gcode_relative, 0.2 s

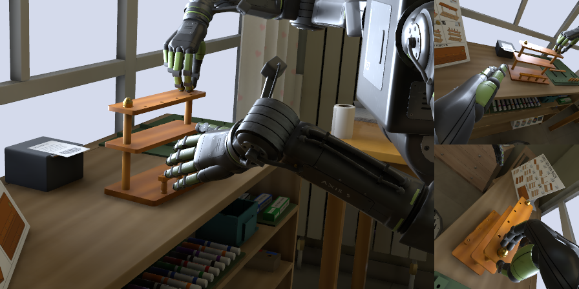R 437 -276 197, -1 -1 -100, 37 93 -1, 26, tips 15 26 124, 24 67 125, 6 67 125, -10 41 65, -22 40 58. L 336 201 158, -34 -75 -57, -93 37 7, 29, tips 56 -104 74, 27 -143 96, 4 -153 102, -18 -147 95, -40 -123 85. Base. Camera 372 1247 469, 0 -97 -26, -100 -1 6

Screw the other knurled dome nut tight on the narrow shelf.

T1 G91 G1 X1.9 Y-0.8 Z0.2 A0.1 B0.0 C23.3 S26.1
T1 M100 (ring) 0.0 -1.0 -0.1
T2 G91 G1 X0.3 Y-0.2 Z-0.1 A0.0 B0.0 C0.0 S29.0
